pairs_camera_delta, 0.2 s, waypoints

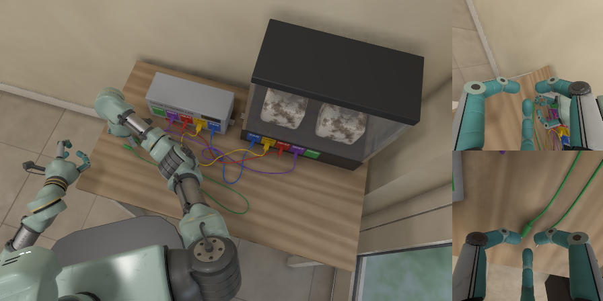R -352 -53 1155, -3 37 93, -50 80 -34, 24, tips 0 -20 133, 17 10 133, -17 10 132. L -502 -3 1027, -9 -65 76, -1 -76 -65, 28, tips 0 22 133, 19 -11 133, -19 -11 133. Base. Camera 1101, 4 -37 -93

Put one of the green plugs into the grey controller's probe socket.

R: position x=-4 y=+10 z=+27 rotation rx=+0.9 ry=-0.2 rz=+0.3 grip=+1 thumb thumb_x=+0 thumb_y=+1 thumb_z=-1 index index_x=+1 index_y=+1 index_z=-1 middle middle_x=+0 middle_y=+0 middle_z=+0 | L: position x=+0 y=+0 z=+0 rotation rx=+0.0 ry=+0.2 rz=+0.4 grip=-1 thumb thumb_x=+0 thumb_y=+0 thumb_z=+0 index index_x=+1 index_y=+0 index_z=+0 middle middle_x=+0 middle_y=+0 middle_z=+0 | base forward=+0 left=+0 turn_left=+0.0
